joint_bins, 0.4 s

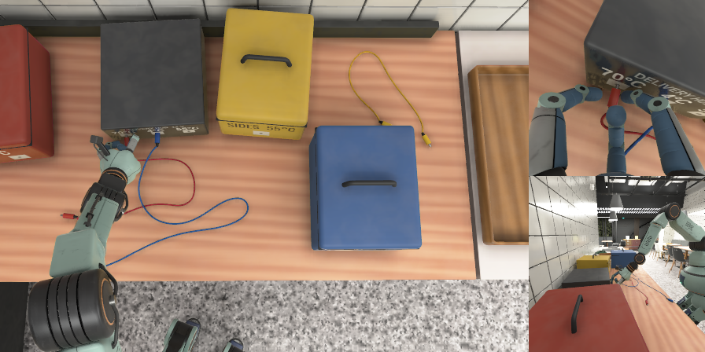R joints -37 46 99 38 -20 64, 545 390 42, 64 29 -71, 36 -93 -6, 29, tips 0 -32 140, 13 8 147, 18 -11 96. Torso joints 280. Base. Camera 414 -34 1192, 17 6 -98, 41 -91 2

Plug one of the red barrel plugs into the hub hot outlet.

127 131 128 128 124 132 51 128 128 128 128 128 128 128 128 128 128 128 128 128
